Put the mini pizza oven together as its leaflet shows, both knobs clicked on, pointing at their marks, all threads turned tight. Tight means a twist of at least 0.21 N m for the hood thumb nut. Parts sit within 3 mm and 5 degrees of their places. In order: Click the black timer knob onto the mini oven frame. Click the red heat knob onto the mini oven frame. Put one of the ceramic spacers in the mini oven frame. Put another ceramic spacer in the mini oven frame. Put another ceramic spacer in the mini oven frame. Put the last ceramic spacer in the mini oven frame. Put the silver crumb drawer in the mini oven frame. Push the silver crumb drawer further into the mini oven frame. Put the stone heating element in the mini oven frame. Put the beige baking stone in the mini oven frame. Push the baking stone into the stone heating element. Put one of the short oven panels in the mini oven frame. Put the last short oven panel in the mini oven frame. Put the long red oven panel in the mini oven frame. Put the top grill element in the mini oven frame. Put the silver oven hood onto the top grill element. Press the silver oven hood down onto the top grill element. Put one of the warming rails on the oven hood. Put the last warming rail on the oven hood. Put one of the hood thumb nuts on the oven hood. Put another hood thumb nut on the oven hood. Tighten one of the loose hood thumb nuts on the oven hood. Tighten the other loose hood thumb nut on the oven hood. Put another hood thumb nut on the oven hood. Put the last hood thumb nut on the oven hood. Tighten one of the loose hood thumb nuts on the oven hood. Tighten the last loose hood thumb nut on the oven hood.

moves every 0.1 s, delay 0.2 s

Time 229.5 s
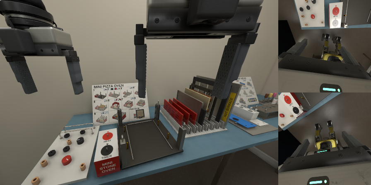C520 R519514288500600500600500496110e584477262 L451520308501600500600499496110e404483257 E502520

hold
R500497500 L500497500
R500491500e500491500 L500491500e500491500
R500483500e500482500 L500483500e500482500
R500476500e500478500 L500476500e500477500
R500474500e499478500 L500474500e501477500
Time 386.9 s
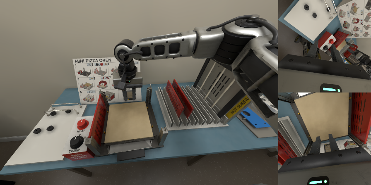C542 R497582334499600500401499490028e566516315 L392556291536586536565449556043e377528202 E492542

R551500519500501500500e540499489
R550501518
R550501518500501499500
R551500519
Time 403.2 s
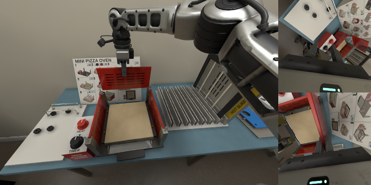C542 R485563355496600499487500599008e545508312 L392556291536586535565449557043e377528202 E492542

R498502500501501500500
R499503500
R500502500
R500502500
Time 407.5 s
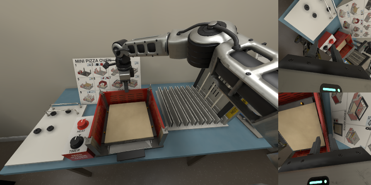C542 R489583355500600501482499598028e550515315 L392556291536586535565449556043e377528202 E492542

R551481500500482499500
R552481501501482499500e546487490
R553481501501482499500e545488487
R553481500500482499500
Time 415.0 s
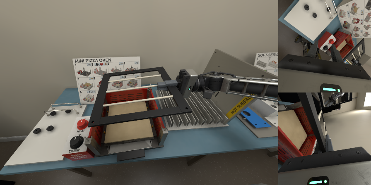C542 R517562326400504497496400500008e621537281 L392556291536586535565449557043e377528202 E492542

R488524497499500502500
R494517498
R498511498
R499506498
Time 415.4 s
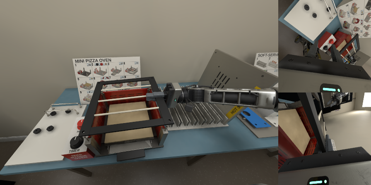C542 R510574325400502497498400500008e616543287 L392556291536586535565449557043e377528202 E492542

R500501499
hold
R500499500500499503500
hold
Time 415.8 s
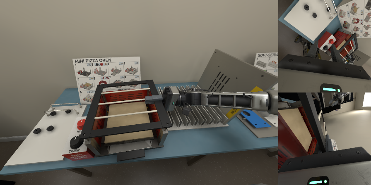C542 R510577325400502497498400500008e616544287 L392556291536586535565449557043e377528202 E492542

hold
R500497499
hold
R500499499500500503500
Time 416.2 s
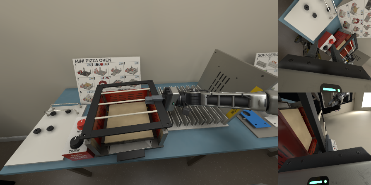C542 R510577325400501496499400500008e616544287 L392556291536586535565449557043e377528202 E492542

R499500498
R499501497500500503500
R499501497500500504500
R499502497
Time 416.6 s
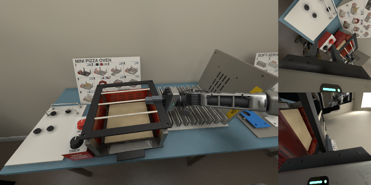C542 R509577324400500496500400499008e616545287 L392556291536586535565449557043e377528202 E492542

R500503498
R500504499500500501500
R500504500499500501500
R499503500498500500500
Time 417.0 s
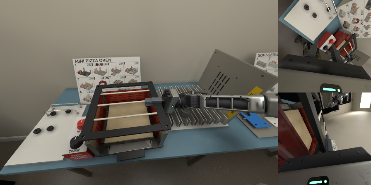C542 R509579323400499496501400499008e615546287 L392556291536586535565449557043e377528202 E492542

R499503500498501499500
R499503500
R499504500500501500500
R499504500502500499500
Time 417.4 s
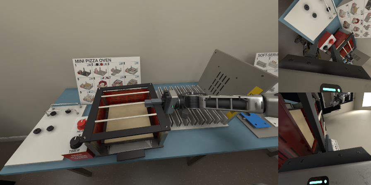C542 R509581324400501496499400502008e615546288 L392556291536586535565449557043e377528202 E492542

R500503499504500499500
R500503499
hold
R500502499503500498500
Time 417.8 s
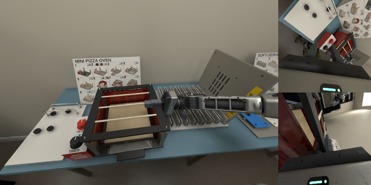C542 R509582324400501497499400502008e615547288 L392556291536586535565449556043e377528202 E492542

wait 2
R500502498503499498500
R499502497503498498500
R499502497503497498500
R499502496503497498500
R499502498
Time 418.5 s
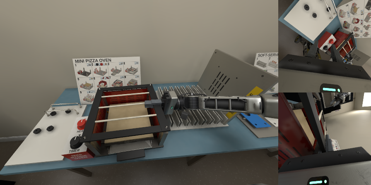C542 R509582323400501495499400501008e614547288 L392556291536586535565449557043e377528202 E492542

R499502499503500498500
R499502500503502499500
R498502501503504498500
R498502502503505498500
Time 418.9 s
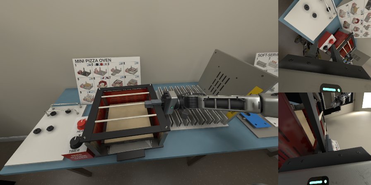C542 R509582323400501494499400501008e614547288 L392556291536586535565449557043e377528202 E492542

hold
R499502500
R500502499502500498500
R500502498502498498500
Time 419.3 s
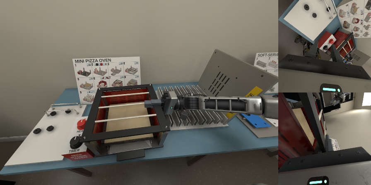C542 R509582324400501498499400501008e615547287 L392556291536586535565449556043e377528202 E492542

R501502497502496498500
R501502497503496498500
R502502497503497498500
R501502498
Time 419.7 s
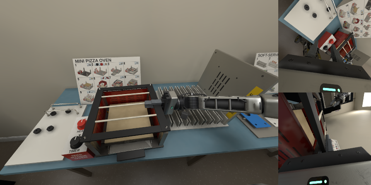C542 R509582323400501495499400501008e615547288 L392556291536586535565449557043e377528202 E492542

R500501499503500499500
R499497500501502502500
hold
R499498500500502502500
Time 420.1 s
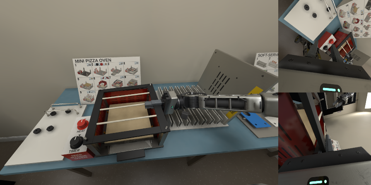C542 R509583323400504495496400499008e615546288 L392556291536586535565449557043e377528202 E492542

hold
hold
R499498500500501500510
R499498500500501500505
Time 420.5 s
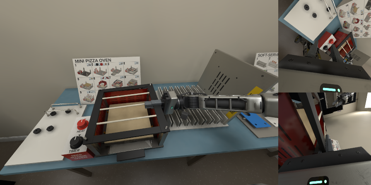C542 R509583323400504495496400499008e615546288 L392556291536586535565449557043e377528202 E492542

hold
hold
R501500501
R505500501
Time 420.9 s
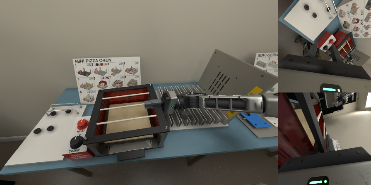C542 R509583323400505496495400499013e615546288 L392556291536586535565449556043e377528202 E492542

R511500501500501499500
R515500501501501497500e507491493
R517499501501501497500e507489493
R519499502500500497500
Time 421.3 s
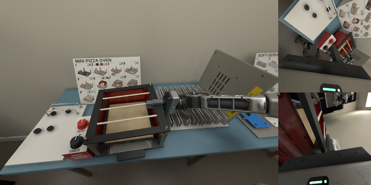C542 R512583324400506497494400499013e617544286 L392556291536586535565449556043e377528202 E492542

R519499502500500497500
R518499502500501497500
R517498501500501497500
R515498500501500497500
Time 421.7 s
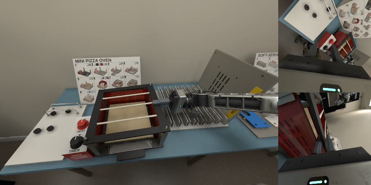C542 R520583324401511497489401499013e620541282 L392556291536586535565449556043e377528202 E492542

R512500501501500498506
R508502501500500499500
R503505500
R501507500
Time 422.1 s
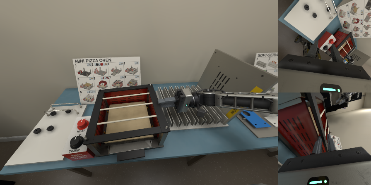C542 R525583325401514498486401498020e622539279 L392556291536586535565449556043e377528202 E492542

R501507500
R507505500
R513502500
R515501500
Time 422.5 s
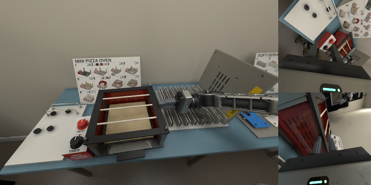C542 R527585325401514498486401498019e622540279 L392556291536586535565449556043e377528202 E492542

R512501500
R507501500
hold
hold
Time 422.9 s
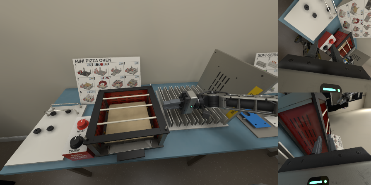C542 R532586325401514498486401498019e623540277 L392556291536586535565449556043e377528202 E492542

hold
R502494500
R506487500500500499500
R512476501501500496500
R518466502501500492513
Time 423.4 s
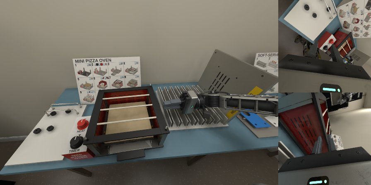C542 R532584325401514498486401498019e624539275 L392556291536586535565449556043e377528202 E492542

R522458503501500487500
R523455505501500483500
R524455506502501480500
R526457508502501479500
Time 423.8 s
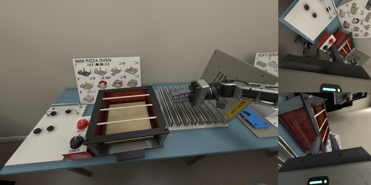C542 R540569326404529498472404497032e628533265 L392556291536586535565449556043e377528202 E492542

R532463513501501479500
R538471518501501479500
R542479521501500479500
R545483524501500480500e492484518
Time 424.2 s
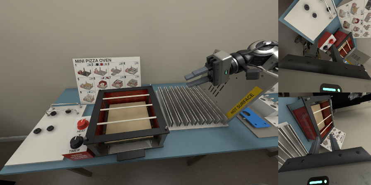C542 R553551330418557501443418495032e628530265 L392556291536586536565449556043e377528202 E492542

R548485526502500480500e490481521
R550485526502500479500e488479522
R550485526501500478500
R550485527502500478500
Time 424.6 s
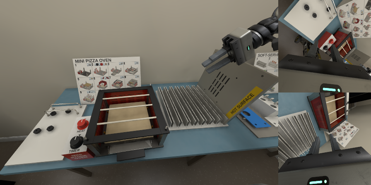C542 R574544340438579504421438494032e624522273 L392556291536586536565449556043e377528202 E492542

R551486525502500478500
R553489522502500478500
R555495517502500477500
R556500513502500477500
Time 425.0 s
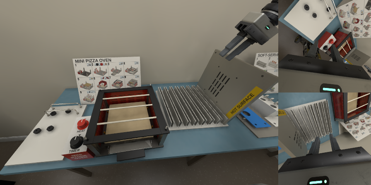C542 R596537350466594506406466494032e617514282 L392556291536586536565449556043e377528202 E492542

R547506508501500481500e495492503
R535512505501500486500
R520512504501499492500
R508510502
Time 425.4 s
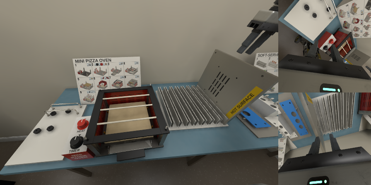C542 R617537355494599509400495495032e615511284 L392556291536586536565449556043e377528202 E492542

R502506501500500499500
hold
hold
hold
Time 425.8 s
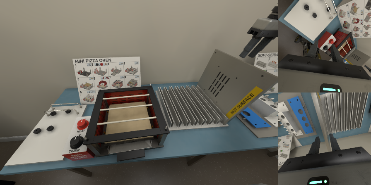C542 R621541356499600509400500494032e616512283 L392556291536586535565449556043e377528202 E492542

R499503501
R499508502
R499517503500500499500
R499525503
R500531503
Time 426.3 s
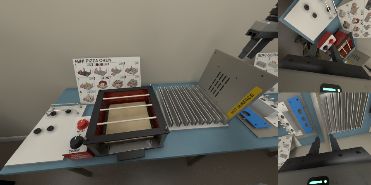C542 R621543356500600509400500494032e616513283 L392556291536586535565449556043e377528202 E492542

R500534503
R500531503
R500526502
R500517501
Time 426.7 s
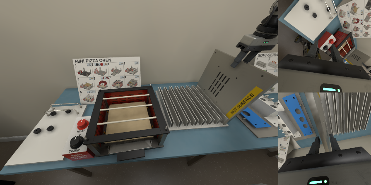C542 R621558358500600509400501494032e618518282 L392556291536586535565449556043e377528202 E492542

R500510501
hold
hold
R500500500500499500468
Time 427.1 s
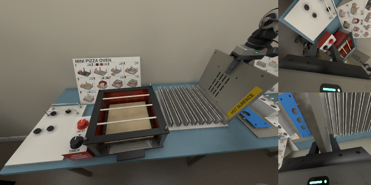C542 R621563358500600509400501494032e619520282 L392556291536586535565449556043e377528202 E492542

hold
hold
hold
hold
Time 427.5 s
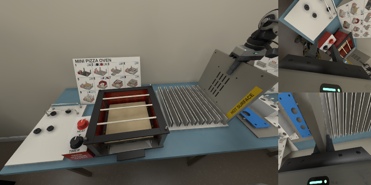C542 R621563358500600509400500493012e619520282 L392556291536586535565449556043e377528202 E492542

hold
R501496500
R501490500
R500479500
R498468500500501499500
R496458499501500501500
